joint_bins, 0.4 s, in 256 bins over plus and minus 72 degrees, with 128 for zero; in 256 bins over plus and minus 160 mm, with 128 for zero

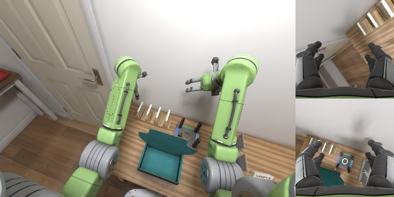R joints 10 -26 88 77 55 -134 133, 537 -251 1204, 56 0 -83, 0 -100 0, 118, tips 18 -67 146, 18 67 147, -18 67 147, -18 -67 147. L joints -18 -6 72 61 30 -127 83, 594 101 1130, 46 12 -88, -78 -42 -47, 118, tips 18 67 147, 18 -67 147, -18 -67 147, -18 67 147. Torso joints 816. Base. Head 0 52. Camera 108 0 1657, 62 0 -78, 0 -100 0

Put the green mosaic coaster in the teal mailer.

128 128 127 129 129 127 129 239 128 128 128 128 128 128 128 128 128 128 128 128 119 149 110 111 122 129 91 239 128 128 128 128 128 128 128 128 128 128 128 128 128 128 128 128 128 128
